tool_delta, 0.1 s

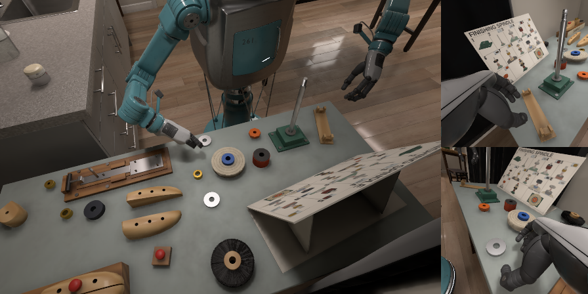R -133 623 503, 28 89 35, 78 0 -63, 38, tips 15 11 114, 15 83 115, 6 44 74. L 400 530 618, -46 89 0, 0 0 100, 33, tips 15 -23 124, 23 -71 125, 7 -71 125. Base. Camera 661, -4 80 60, 100 5 0

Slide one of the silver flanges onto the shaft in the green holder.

R515502507504501493499t499500500i500500500m500500500 L500500500500500500501t501499500i500500500m500499500
